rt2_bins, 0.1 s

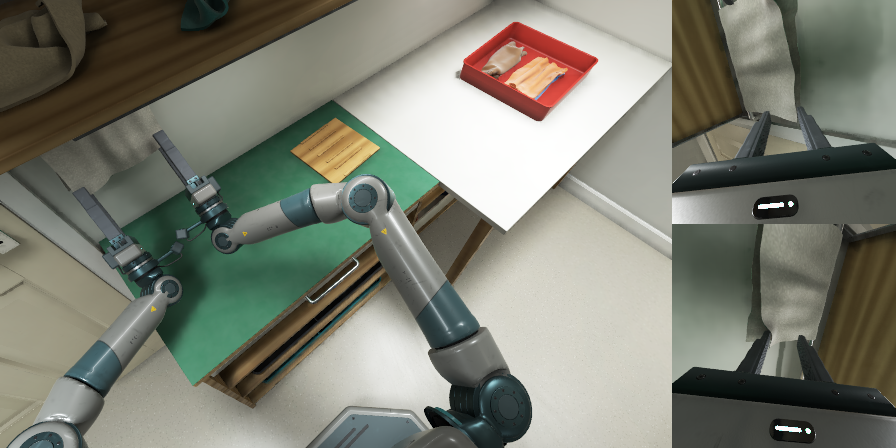R 899 -89 290, 82 1 57, -57 -1 82, 50. L 895 103 260, 82 0 57, 57 1 -82, 50. Base. Camera 201 15 903, 39 -35 -85, -66 -75 0

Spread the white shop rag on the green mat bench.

0 128 128 128 128 128 128 155 129 128 126 128 128 128 156 128 128 128
